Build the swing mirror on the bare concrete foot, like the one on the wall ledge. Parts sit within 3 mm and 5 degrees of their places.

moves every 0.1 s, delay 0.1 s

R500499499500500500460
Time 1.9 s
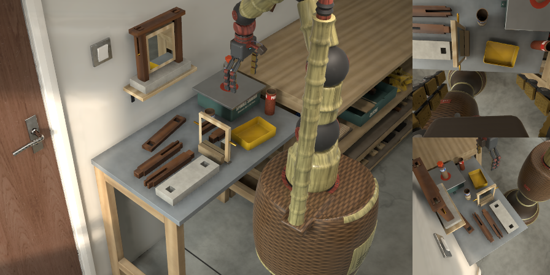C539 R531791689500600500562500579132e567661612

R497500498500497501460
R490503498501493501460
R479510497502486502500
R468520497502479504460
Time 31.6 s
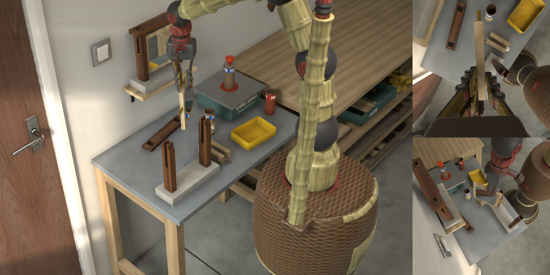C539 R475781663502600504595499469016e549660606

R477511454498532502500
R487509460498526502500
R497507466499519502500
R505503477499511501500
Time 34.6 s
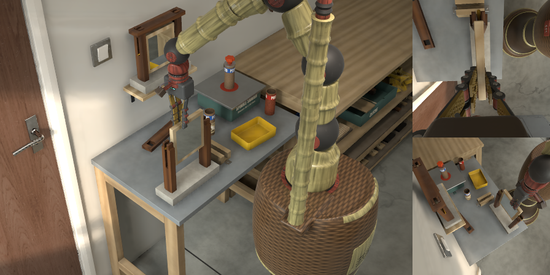C539 R477799635501600502573500432016e547662599

R502535500
R502527500
R502516500
R502506500
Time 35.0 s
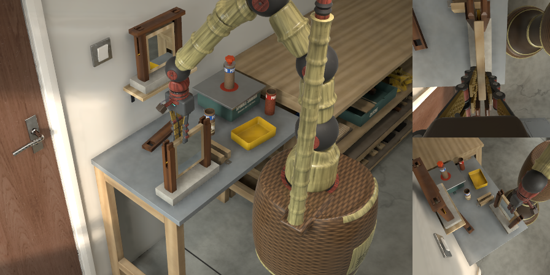C539 R477813635501600501573500432016e539666603

hold
hold
R501499500
R500501500
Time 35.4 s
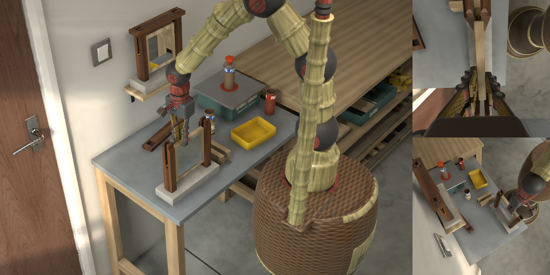C539 R477815635501600502573500432016e539666603

R500503500
R501503500
R501503500
R502501500
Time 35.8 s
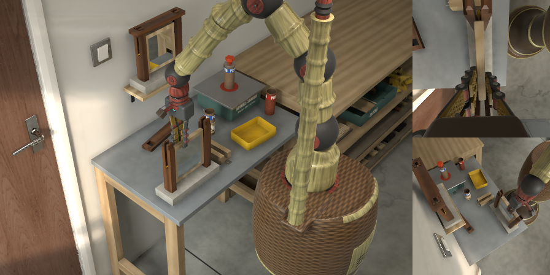C539 R477817635501600502573500432016e537667604

R502500500
hold
hold
R501500500500500500518
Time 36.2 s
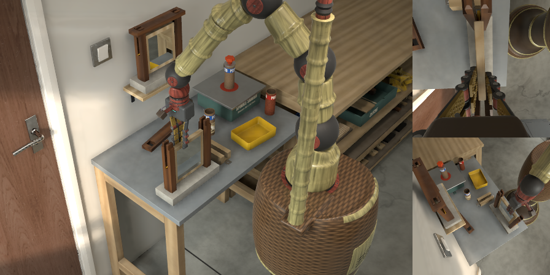C539 R477817635501600502573501432016e537668604

hold
hold
hold
hold
hold
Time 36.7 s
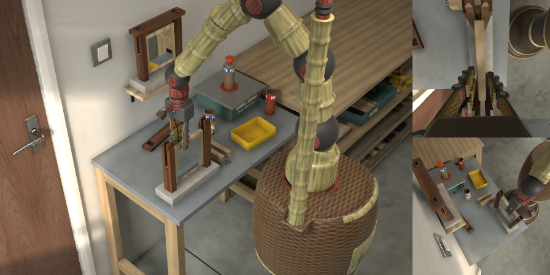C539 R476818635501600502573500432033e537668604

hold
hold
R502499500
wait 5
R501498501
hold
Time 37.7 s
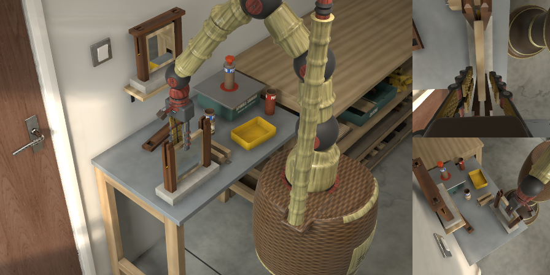C539 R477818635501600502573500432034e537668604

hold
R501499500
hold
R501498500
R501493500
R501486501500500500531
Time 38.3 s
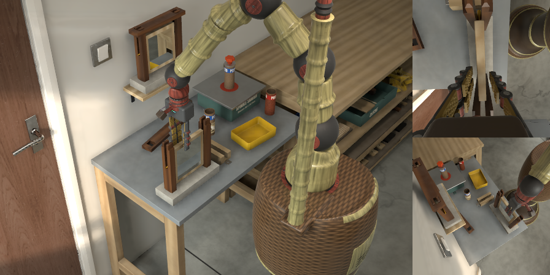C539 R476818635501600502573500432034e537668604

R497477506501500500500
R491472513502499499500
R482479525504498497500
R474493535505498496500
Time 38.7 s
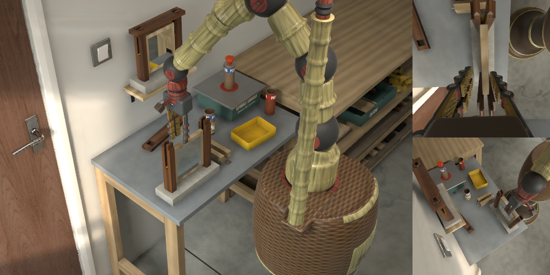C539 R474808638502600504574501433044e538666604

R469511540505497496500
R469524540506496497500
R471533538506495498500
R472537535506495498500
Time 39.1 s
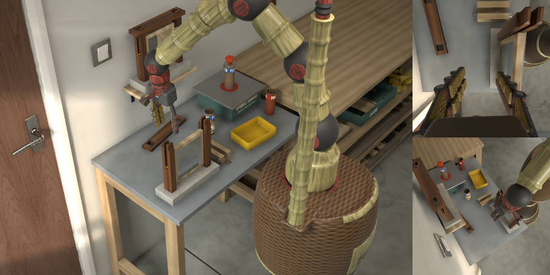C539 R460815655507599511577501436065e523677613

R473540533506495498500
R473542532506496499500
R473543532506496499500
R474544532506497499500
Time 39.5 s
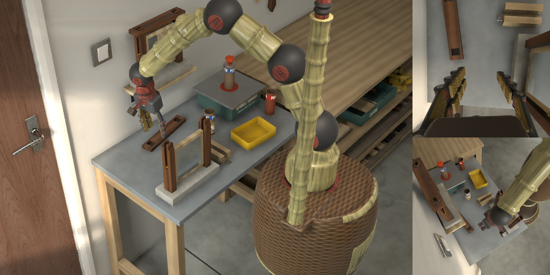C539 R448832668510598518581503441065e508694621

R478543531506497499500
R484541530506497499500
R492536526505498499500
R498529522504498500500
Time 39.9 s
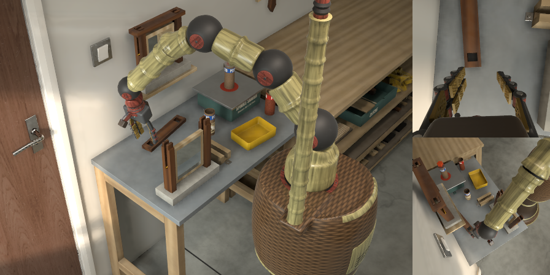C539 R439850681513596526583504445065e497712628

R501519515
R503511508
R502504503
R502500501
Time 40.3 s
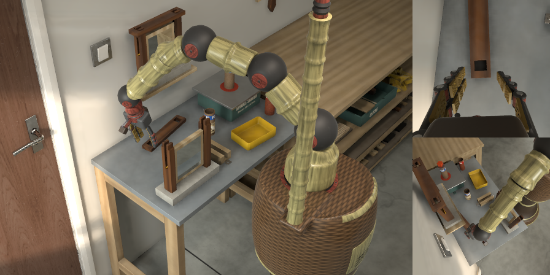C539 R439858687513595528584505446065e496717631

Re493504503
hold
hold
R502502501
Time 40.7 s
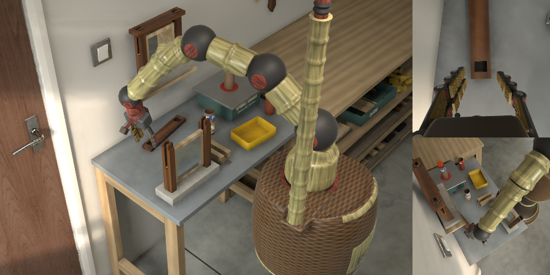C539 R439858687512595528584505446065e496717631

R503505503
R505510507
R506512510
R507512510
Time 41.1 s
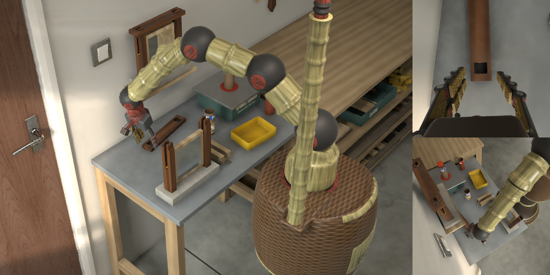C539 R440862689512595528584505446065e495720633

R506510508
R505506505
R503503504501500500500
hold
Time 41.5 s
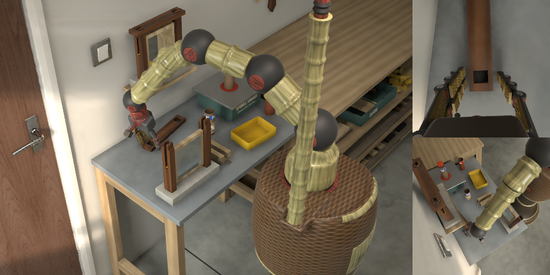C539 R442866692512595528584505446065e495723635

hold
R503500501500501500490
R503500501500501500490
R503500501500500500460
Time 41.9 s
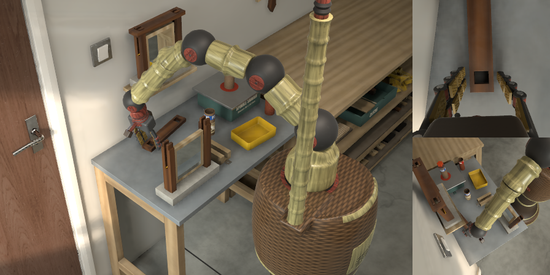C539 R442866692512595529583506445065e495723635

R502500500500500500490
R502500500500500499460
R504501499500500499460
R504501499500500499460
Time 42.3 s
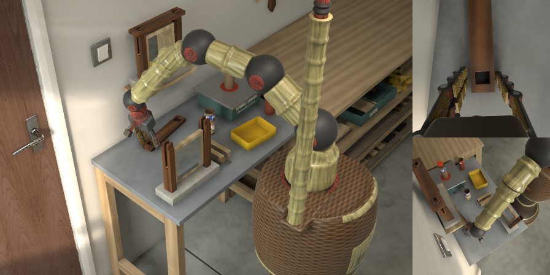C539 R441865693512595529584506445053e495723635

R505502498500500499460
R504502499500500499460
R503501500499500499460
R502501500499500499490
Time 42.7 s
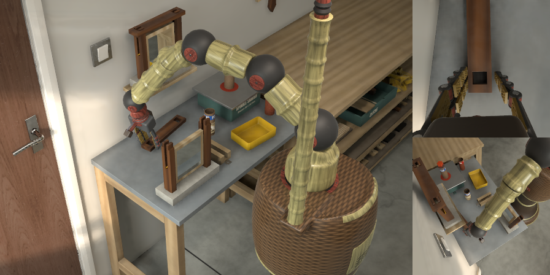C539 R442865693512595529584506445055e495723635

R503501500500500500460
R504502499500500499460
R504502499500500499490
R504502499500500499490
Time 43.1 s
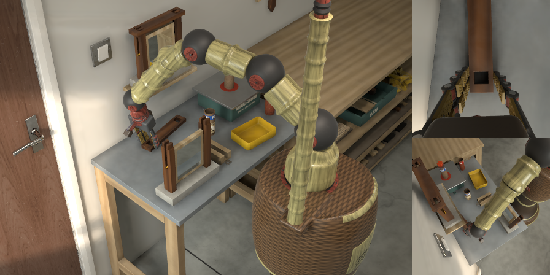C539 R441865693512595529584506445048e495723635

R504502499499500499490
hold
hold
R504502499500500499500
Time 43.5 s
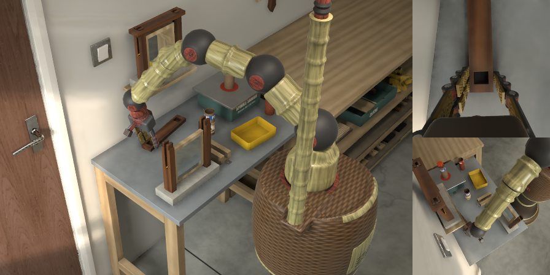C539 R441865693512595529584506445048e495723635

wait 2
R505499496
R507496493
R511491488
R513486484
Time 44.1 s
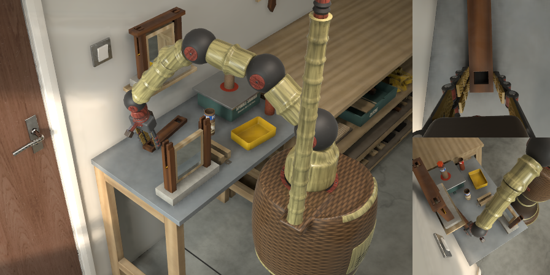C539 R444864690513595529584505446047e496720634

R517485479
R519487478
R516492483
R511494489
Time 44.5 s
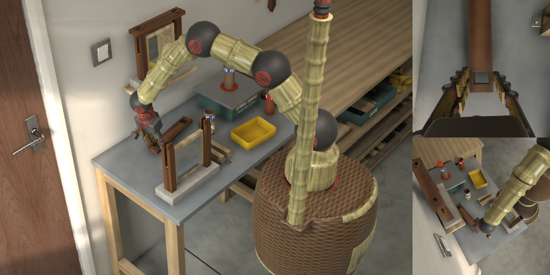C539 R450860682512595529584506446047e500712629

R506497495
hold
hold
R502491498
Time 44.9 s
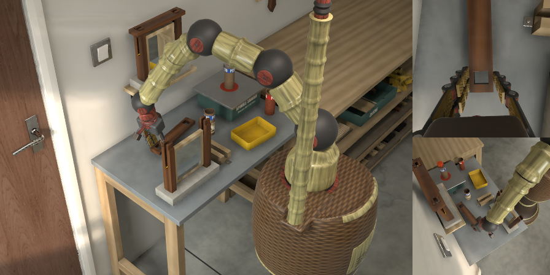C539 R451860681513595528584505445047e500711629

R502482494
R502468486
R503459480500501499500
R503452474
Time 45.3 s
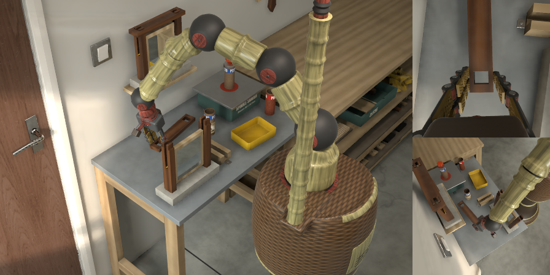C539 R452849676513595529584506445047e504702624

R503450470500501499500
R504449468501501499500
R506450468501502498500
R507451467501502498500
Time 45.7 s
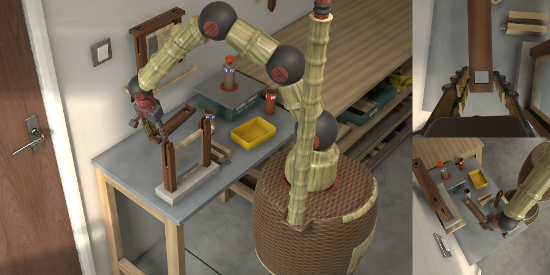C539 R453828663514594530583506444047e511687613

R507451466501503498500
R507451465500504499500
R508453464500504499500
R510456461500505499500
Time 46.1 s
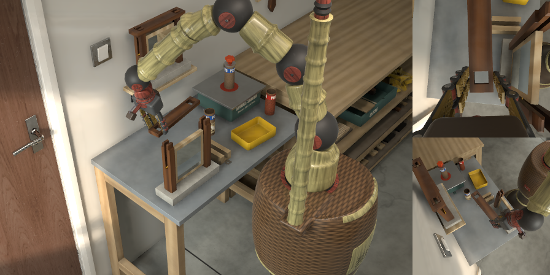C539 R456809648516594530580506440047e521675602

R512460459500505499500
R514468457499505500500
R515476457498505500500
R514489462498504500500
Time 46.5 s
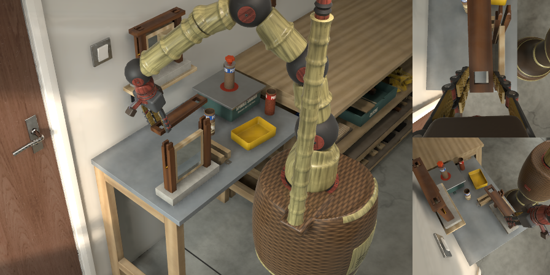C539 R460797633517594529576506436047e529669595

R512499471
R508506482499502500500
R505506491
R503503497
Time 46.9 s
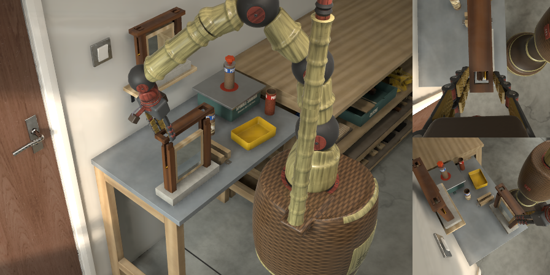C539 R464797622518595527574505433047e533666590

hold
hold
R502500500
R502503500
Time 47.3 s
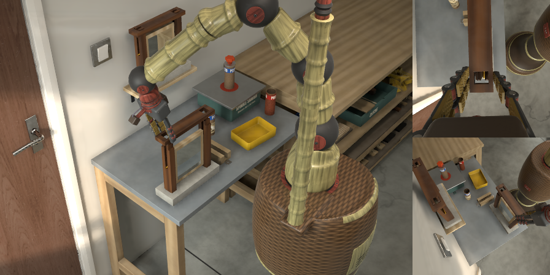C539 R464798622518595527574505433047e533666590

R503506500
R503507500500499501500
R502509500
R502510500
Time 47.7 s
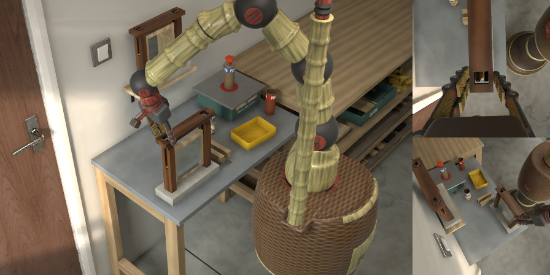C539 R465802622517595527574506433047e532667590

R502511500
R501511500
R501507500
R501503500
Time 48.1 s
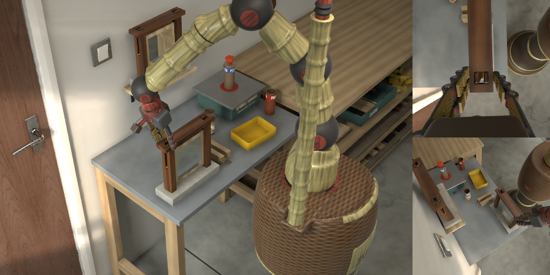C539 R465807622517595527574505433047e529669591

R502500500
R502500500
hold
hold
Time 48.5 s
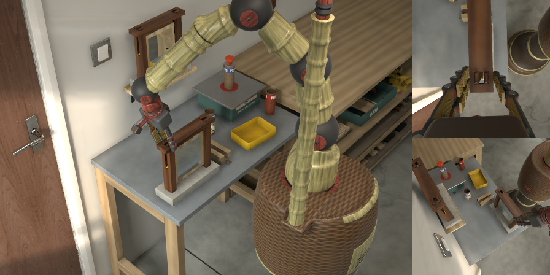C539 R465807621517595527574505433047e529669591

R502500500500500500518
hold
hold
hold
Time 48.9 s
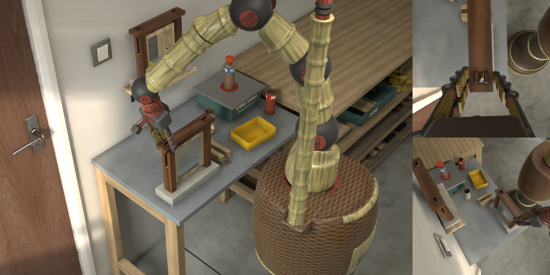C539 R465807621517595526574505433053e529669591

hold
hold
hold
hold
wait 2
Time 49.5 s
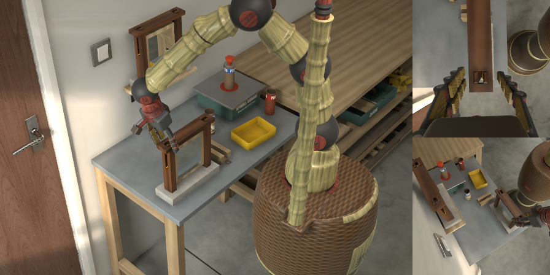C539 R465807621517595527574505433066e529669591

R501494501
R501487501500500500540
R501474500500500500540
R502464500500500500540
R502456500500500500540
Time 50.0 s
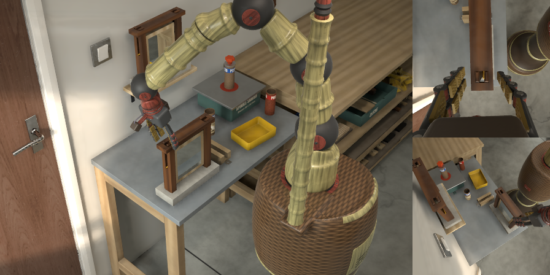C539 R465802622517595527574505433066e532668591

R502454500500501500540
R501463500500501500540
R501475500500500500540
R501488501500500500538
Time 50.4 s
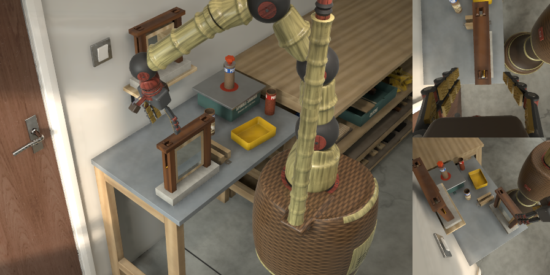C539 R465784621517595527574506433098e542662589

R501494501
hold
Re492498501
hold
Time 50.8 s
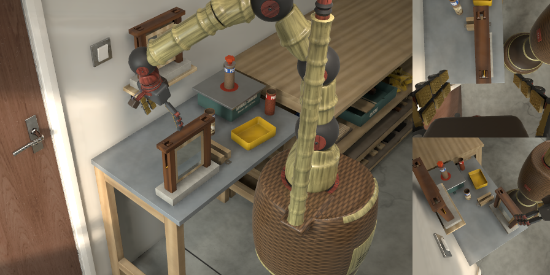C539 R465782622517595527574506433131e542661589

hold
hold
R502499500
hold
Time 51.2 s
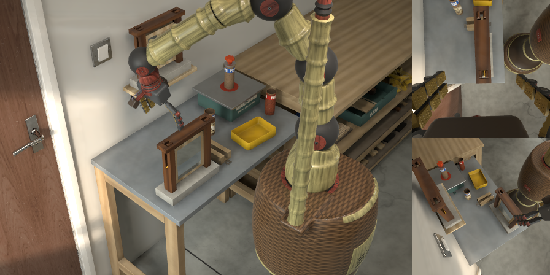C539 R465782622517595527574506433132e542661589

hold
hold
hold
hold
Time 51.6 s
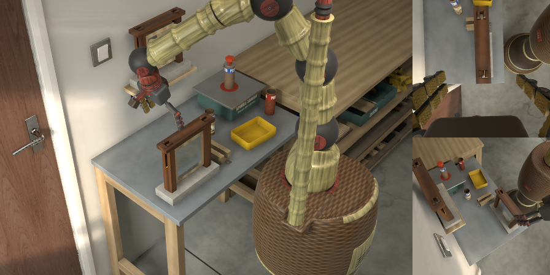C539 R465782622517595527574506433132e542661589

hold
hold
hold
hold
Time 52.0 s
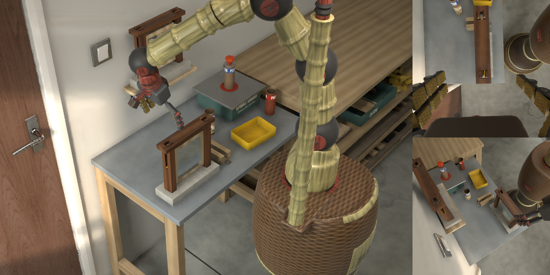C539 R465782622517595527574506433132e542661589

done
